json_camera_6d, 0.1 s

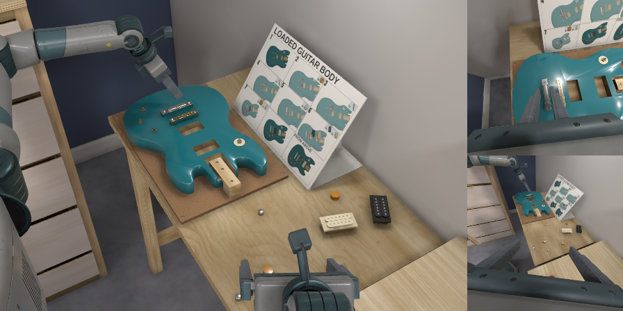R 88 181 863, -3 -4 100, 100 -1 3, 128. L -173 -189 1589, 38 50 78, 50 60 -62, 25. Base. Camera 1101, -1 -72 -70
{"right": {"position": [0.088, 0.181, 0.863], "rotation": [-0.005, -0.999, -0.038, 0.999, -0.006, 0.034], "gripper": 0.128}, "left": {"position": [-0.173, -0.189, 1.589], "rotation": [0.780, -0.626, 0.023, 0.500, 0.600, -0.625], "gripper": 0.025}, "base": [0.000, 0.000, 0.000]}

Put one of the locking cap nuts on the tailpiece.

{"right": {"position": [0.088, 0.181, 0.863], "rotation": [-0.005, -0.999, -0.037, 0.999, -0.006, 0.034], "gripper": 0.128}, "left": {"position": [-0.173, -0.204, 1.576], "rotation": [0.781, -0.625, 0.023, 0.499, 0.600, -0.625], "gripper": 0.025}, "base": [0.000, 0.000, 0.000]}
